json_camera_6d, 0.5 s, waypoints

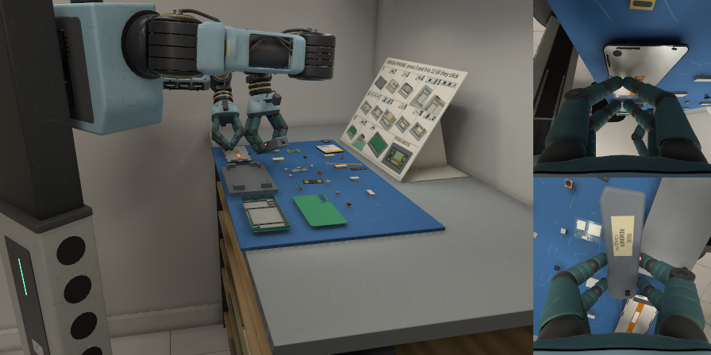R 3 -86 1227, 14 98 12, -87 18 -46, 31, tips 19 -24 131, 19 24 131, -19 27 131, -19 -24 130. L -111 -98 1355, 14 93 -33, 98 -9 18, 0, tips 18 8 130, 19 -6 129, -19 -8 130, -19 9 131. Base. Camera 401, -1 -94 -33
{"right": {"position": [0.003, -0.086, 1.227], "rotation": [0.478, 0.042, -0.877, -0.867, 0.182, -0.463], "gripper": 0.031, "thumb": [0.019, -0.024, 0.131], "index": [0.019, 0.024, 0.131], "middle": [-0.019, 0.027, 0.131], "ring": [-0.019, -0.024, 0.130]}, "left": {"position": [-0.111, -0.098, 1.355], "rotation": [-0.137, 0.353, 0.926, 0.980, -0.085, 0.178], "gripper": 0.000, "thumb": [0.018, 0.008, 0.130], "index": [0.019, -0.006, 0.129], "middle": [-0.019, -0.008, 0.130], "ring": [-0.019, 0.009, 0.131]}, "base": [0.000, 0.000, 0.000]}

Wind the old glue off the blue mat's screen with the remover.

{"right": {"position": [0.004, -0.085, 1.224], "rotation": [0.478, 0.035, -0.878, -0.866, 0.181, -0.465], "gripper": 0.017, "thumb": [0.020, -0.005, 0.124], "index": [0.017, -0.009, 0.115], "middle": [-0.021, -0.003, 0.120], "ring": [-0.021, 0.008, 0.116]}, "left": {"position": [-0.111, -0.094, 1.356], "rotation": [-0.141, 0.354, 0.925, 0.980, -0.081, 0.180], "gripper": 0.002, "thumb": [0.019, 0.009, 0.131], "index": [0.019, -0.009, 0.130], "middle": [-0.019, -0.008, 0.131], "ring": [-0.019, 0.009, 0.131]}, "base": [0.000, 0.000, -0.001]}
